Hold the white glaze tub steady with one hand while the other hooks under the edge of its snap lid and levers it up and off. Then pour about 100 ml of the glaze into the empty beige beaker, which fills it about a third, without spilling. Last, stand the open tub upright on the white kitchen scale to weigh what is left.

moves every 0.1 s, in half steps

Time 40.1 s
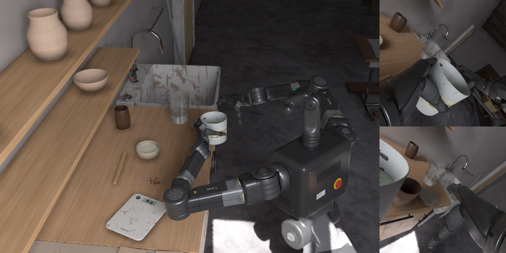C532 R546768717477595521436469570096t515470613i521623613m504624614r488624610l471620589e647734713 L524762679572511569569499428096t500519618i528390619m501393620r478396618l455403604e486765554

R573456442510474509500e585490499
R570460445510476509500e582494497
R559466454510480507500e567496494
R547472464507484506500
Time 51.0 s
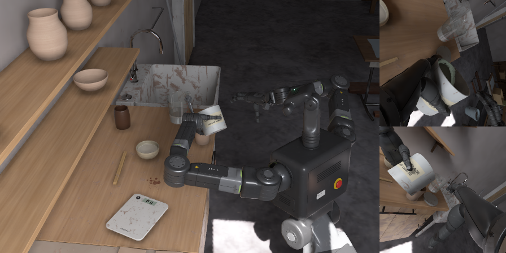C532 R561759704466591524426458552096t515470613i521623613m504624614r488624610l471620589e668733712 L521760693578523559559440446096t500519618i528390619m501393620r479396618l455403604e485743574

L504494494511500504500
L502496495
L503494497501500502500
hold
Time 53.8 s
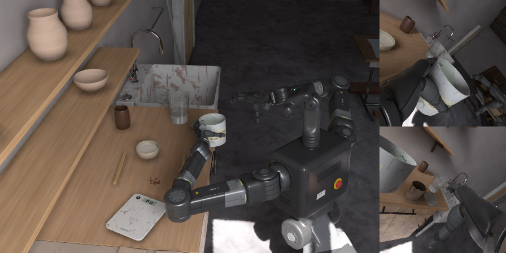C532 R561759704466591524426458552096t515470613i521623613m504624614r488624610l471620589e668733712 L521759670568513573574495432096t500519618i528390619m501393620r479396618l455403604e487759543

L450484411504488505500
L446482408504488505500
L444482409504486505500
L444482409506486504500
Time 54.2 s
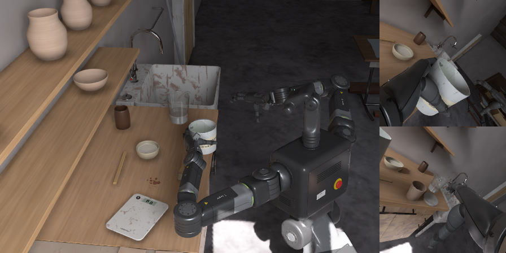C532 R561759703466591524426458552096t515470613i521623613m504624614r488624610l471620589e668733712 L509756651560513579580500440096t500519618i528390619m501393620r479396618l455403604e497754521

L450484417505488502500
L456484425503488503500
L455484428502488504500e562430446
L450484422503488503500e568420450
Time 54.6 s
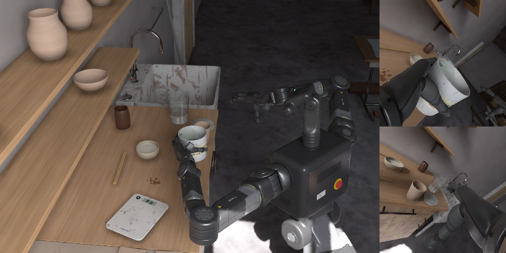C532 R561759703466591524426458552096t515470613i521623613m504624614r488624610l471620589e668733712 L498754635552511585585503447096t500519618i528390619m501393620r479396618l455403604e510744506

L447488416504486505500e571424458
L444492413504482505500
L441500417503478503500
L438506420503476501500
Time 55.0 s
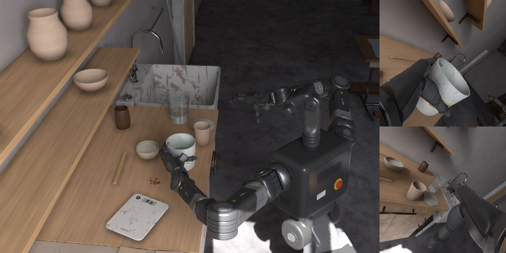C532 R561759703466591524426458552096t515470613i521623613m504624614r488624610l471620589e668733712 L486753618541510591591507458096t500519618i528390619m501393620r479396618l455403604e524732499

L438514425500474500500
L436522425500472500500
L436526430500470500500
L436528430500470500500
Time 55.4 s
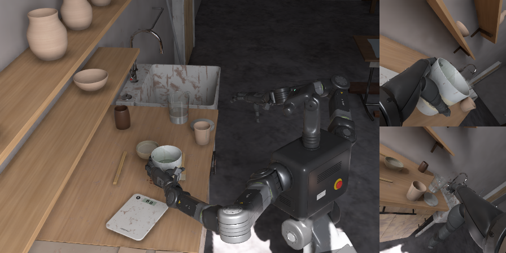C532 R561758703466591524426458552096t515470613i521623613m504624614r488624610l471620589e668733712 L472757603523510597597507477096t500519618i528390619m501393620r479396618l455403604e531732494

L434528431500470500500
L436530430500468500500e519542483
L438530434500468500500e518550481
L441530436500472500500e513544485
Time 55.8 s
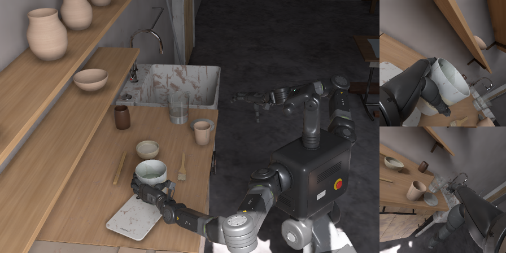C532 R561758703466591524426458552096t515470613i521623613m504624614r488624610l471620589e668733712 L459763590503510599600507496096t500519618i528390619m501393620r479396618l455403604e535740491

L445530439498476501500e504532494
L450532446498480501500e497524499
L458534455500484500500e492516501
L467534464500490500500e488510503
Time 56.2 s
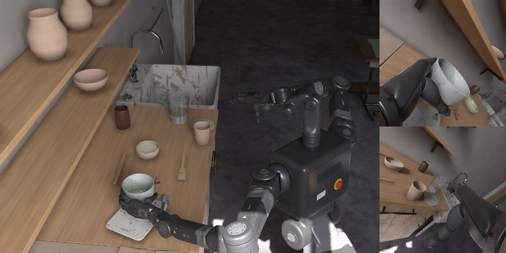C532 R561759703466591524426458552096t515470613i521623613m504624614r488624610l471620589e669733712 L447771578487510599599507512096t500519618i528390619m501393620r479396618l455403604e535745490

L475532474500494500500e484504507
L485530480e484502507
L491524489
L496516495
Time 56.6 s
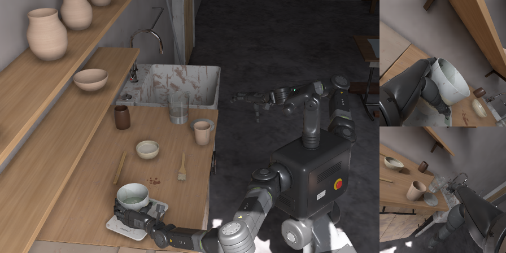C532 R561758703466591525426458552096t515470613i521623613m504624614r488624610l471620589e669733712 L442779572484510598599507515096t500519618i528390619m501393620r479396618l455403604e532745491

L499512498
L502506499
hold
hold
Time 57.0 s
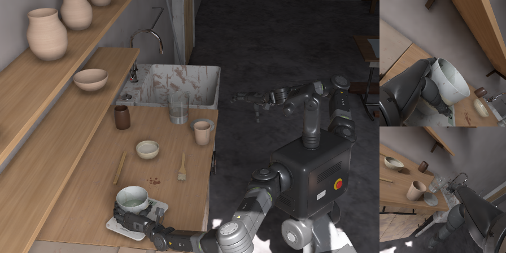C532 R561759703466591524426458552096t515470613i521623613m504624614r488624610l471620589e669733712 L441781572484510598599507516096t500519618i528390619m501393620r479396618l455403604e531746491

hold
hold
hold
L502496505
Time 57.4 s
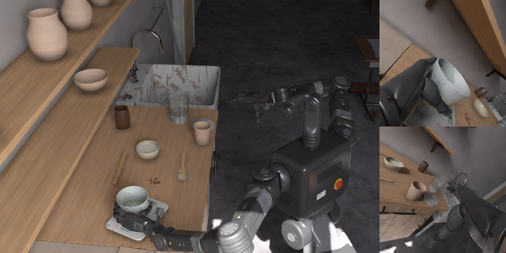C532 R561758703466591524426458552096t515470613i521623613m504624614r488624610l471620589e669733712 L441781572484510598599507516096t500519618i528390619m501393620r479396618l455403604e531746491

hold
hold
hold
hold
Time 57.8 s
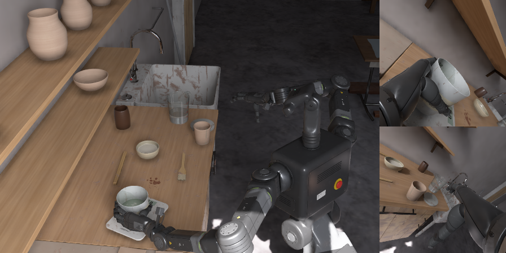C532 R561758703466591524426458552096t515470613i521623613m504624614r488624610l471620589e669733712 L442781572484510598599507516096t500519618i528390619m501393620r479396618l455403604e531746491

L503498501
L503502501
L501506502
L502504504
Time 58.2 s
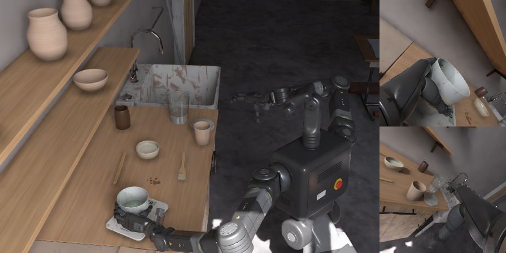C532 R561758703466591524426458552096t515470613i521623613m504624614r488624610l471620589e669733712 L442782572484510598599507516096t500519618i528390619m501393620r479396618l455403604e531747491

L502504504
L503508501
L501496502
L501494502
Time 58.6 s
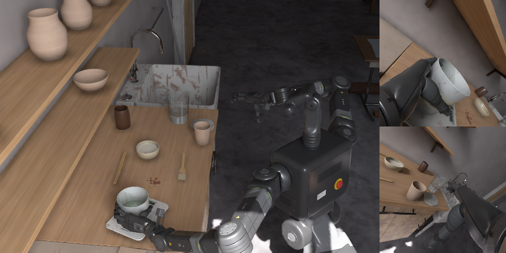C532 R561758703466591524426458552096t515470613i521623613m504624614r488624610l471620589e668733712 L442783572484511598599507515096t502519618i529390619m502393620r479396618l456403604e531746492

hold
hold
hold
hold
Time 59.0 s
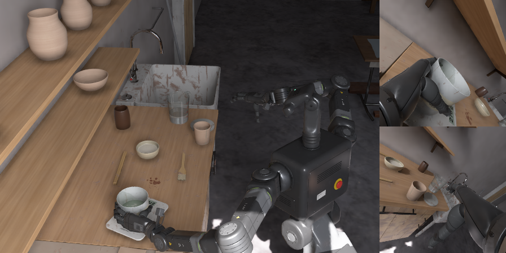C532 R561758703466591524426458552096t515470613i521623613m504624614r488624610l471620589e669733712 L441783572484510598599507516096t501519618i529390619m502393620r479396618l456403604e531747492

Lt492502497i502493495m500487497r498488496l495494495
Lt492506495i502495496m500485496r497485495l496496496
Lt495509494i499486493m503485496r503484494l503488493
Lt500508495i495486492m502489496r504486494l503486492
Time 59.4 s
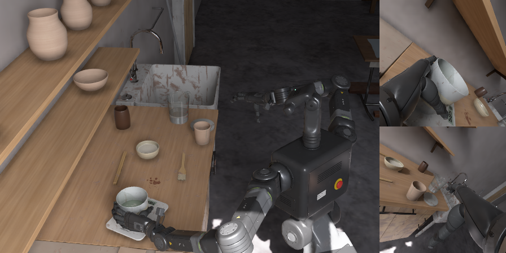C532 R561758703466591524426458552096t515470613i521623613m504624614r488624610l471620589e669733712 L442782572484510598599507516096t495522615i530384615m502381617r477384614l452399601e531746491

L501502502i496487493m501494500r503492497l504487492
L501502502t500503498i498496499m500498502r502496499l504494496
Li499504505r502499501l507498499
Li498505505m500499502r503499501l507499500
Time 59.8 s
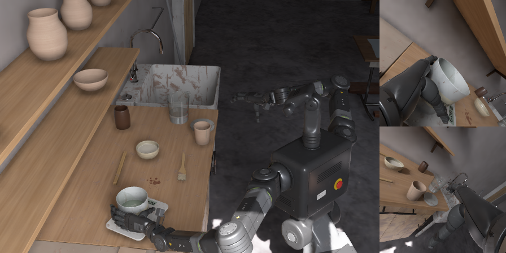C532 R561758703466591524426458552096t515470613i521623613m504624614r488624610l471620589e668733712 L442783572484510598599507516096t495528612i526372610m504374617r482373611l460384593e531747492

Li498502503m500498501r502498500l505499500
Li499499500m500497500r502497499
Li500497499m500496500r501497499l502500500
Lt501500500i500496497m501496499
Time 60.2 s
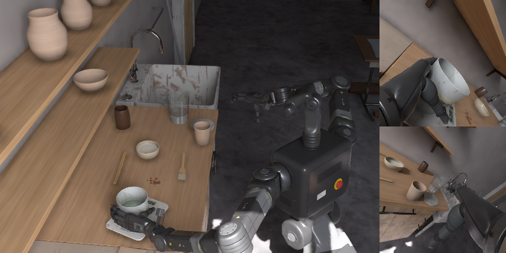C532 R561758703466591524426458552096t515470613i521623613m504624614r488624610l471620589e668733712 L442783572484510598599507516096t495528612i524373612m504370618r484370610l465383593e531747492

Li500497498m501495498r500499500
L502496499m500496498
L503496497
L503496488
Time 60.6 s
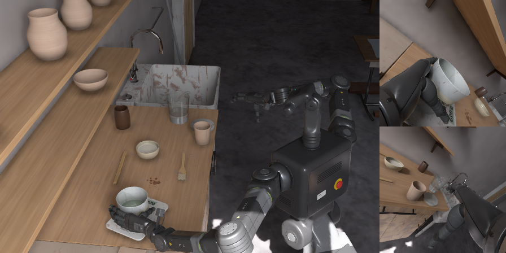C532 R561758703466591524426458552096t515470613i521623613m504624614r488624610l471620589e668733712 L442782572484510598599507516096t496528612i524370610m504364616r484369610l466383593e531746491

L505494478m500499500
L508492464
L509488450
L510482439
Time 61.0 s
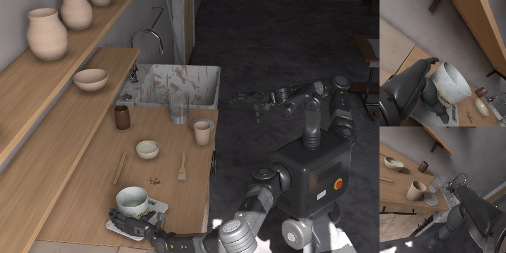C532 R561758703466591524426458552096t515470613i521623613m504624614r488624610l471620589e668733712 L443782566484510598599507516096t496528612i524370610m504363616r484369610l466383593e534742491

L508470433
L503456433
L497440438
L492432447
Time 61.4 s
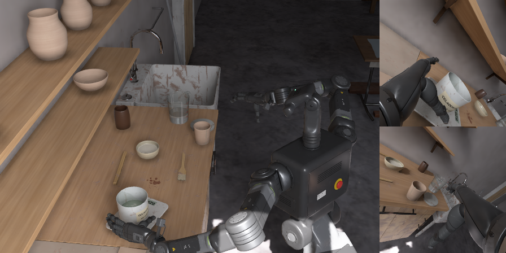C532 R561758703466591525426458552096t515470613i521623613m504624614r488624610l471620589e668733712 L444775552484510598599507516096t496528612i524370610m504363616r484369610l466383592e539733491

L490432458
L491444471
L494460481
L497476488
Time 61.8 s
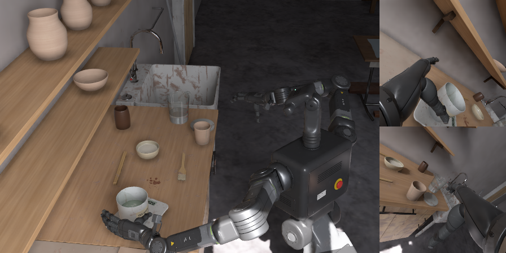C532 R561758703466591525426458552096t515470613i521623613m504624614r488624610l471620589e668733712 L442762544484510598599507515096t496528612i524370610m504363616r484369610l466383592e541725492

hold
hold
hold
hold
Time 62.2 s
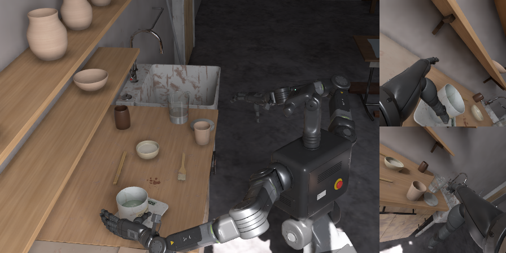C532 R561758703466591525426458552096t515470613i521623613m504624614r488624610l471620589e668733712 L441761543484510598599507516096t496528612i524370610m504363616r484369610l466383592e541724493

hold
L499500503
hold
hold
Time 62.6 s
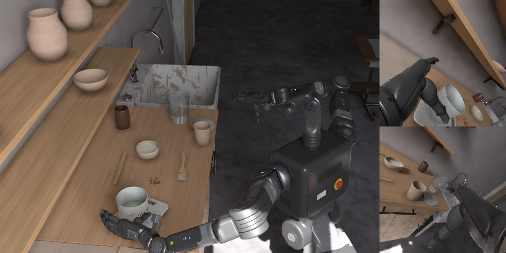C532 R561758703466591525426458552096t515470613i521623613m504624614r488624610l471620589e668733712 L441761543484510598599507516096t496528612i524370610m504363616r484369610l466383592e541725493

hold
hold
hold
hold
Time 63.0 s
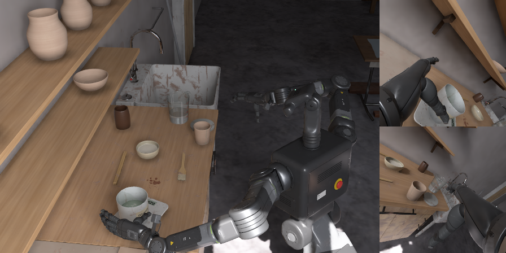C532 R561758703466591525426458552096t515470613i521623613m504624614r488624610l471620589e668733712 L441761543484510598599507516096t496528612i524370610m504363616r484369610l466383592e541725493

hold
hold
hold
hold
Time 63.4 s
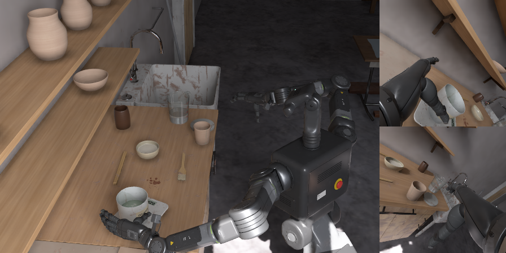C532 R561758703466591525426458552096t515470613i521623613m504624614r488624610l471620589e668733712 L441761543484510598599507516096t496528612i524370610m504363616r484369610l466383592e541725493

hold
hold
hold
hold
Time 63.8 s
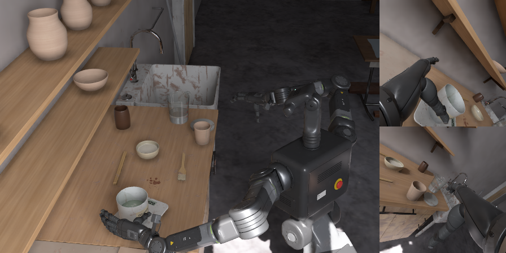C532 R561758703466591525426458552096t515470613i521623613m504624614r488624610l471620589e668733712 L441761543484510598599507516096t496528612i524370610m504363616r484369610l466383592e541725493

done
